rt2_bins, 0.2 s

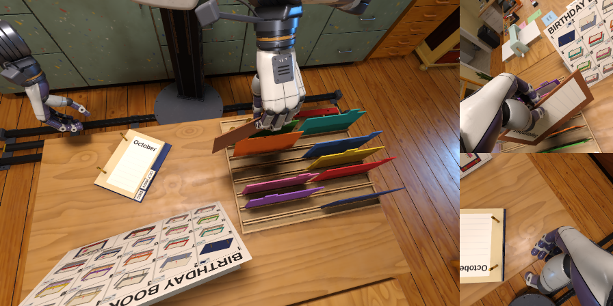R 529 -153 102, -16 59 -79, 67 -52 -53, 31, tips 15 24 124, 21 70 125, 4 70 125, -13 71 121, -27 73 109. L 571 331 298, -5 -4 -100, -90 -42 6, 0, tips 18 -44 122, 22 -57 124, 5 -55 123, -13 -57 122, -28 -59 109. Base. Camera 815 269 656, -40 3 -92, -11 99 8

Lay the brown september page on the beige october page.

0 128 128 128 128 128 128 173 128 128 128 128 128 128 128 128 128 128 128 128 128 128 128 134 90 123 119 143 154 255 128 128 128 128 128 128 128 128 128 128 128 128 128 128 128 128 128 128
